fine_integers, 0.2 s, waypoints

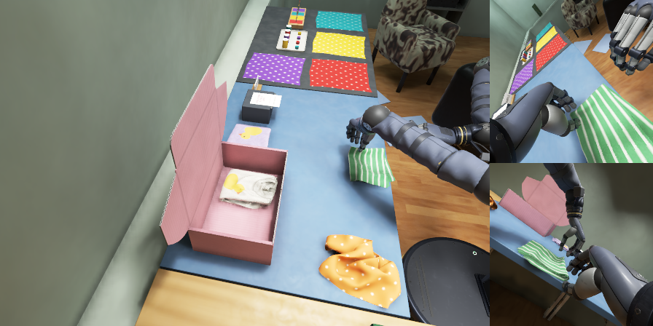R 429 -184 852, 64 3 -77, 77 3 64, 20, tips 15 29 124, 21 65 125, 4 64 125, -13 64 121, -28 67 109. L 589 -170 860, 0 0 -100, 1 100 0, 20, tips 15 -29 125, 21 -64 126, 4 -65 125, -13 -64 122, -28 -66 109. Base. Camera 829 648 1588, 13 -66 -73, -98 -19 -1
42893,-18446,85201,17836,18646,6759,2040,1533,2898,12410,2073,6453,12521,445,6422,12523,-1291,6443,12127,-2770,6698,10909,58891,-16986,86027,135,31404,18,2046,1503,-2907,12480,2106,-6449,12565,388,-6456,12515,-1294,-6442,12167,-2799,-6630,10917,0,0,0

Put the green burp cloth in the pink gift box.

42886,-18417,85212,17834,18644,6751,2069,1528,2908,12409,2119,6453,12522,442,6416,12526,-1294,6448,12125,-2770,6616,10919,57426,-16398,86455,146,31440,-5,2002,1549,-2954,12497,2103,-6443,12566,389,-6432,12547,-1292,-6449,12164,-2794,-6637,10915,-24,0,7
